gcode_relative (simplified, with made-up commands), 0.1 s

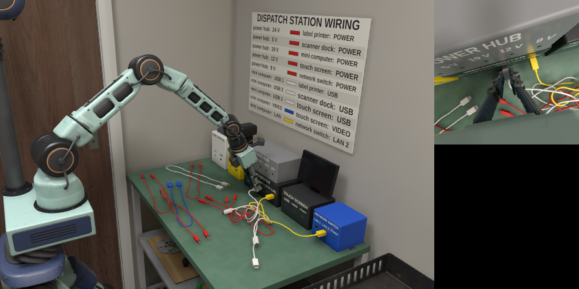R 719 -2 61, 41 0 -91, -1 -100 0, 16. Base. Camera -63 -1112 730, 45 82 -35, 88 -48 1

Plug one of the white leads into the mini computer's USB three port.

G91 G1 X3.6 Y0.8 Z-0.7 A0.0 B0.0 C0.0 S0.0
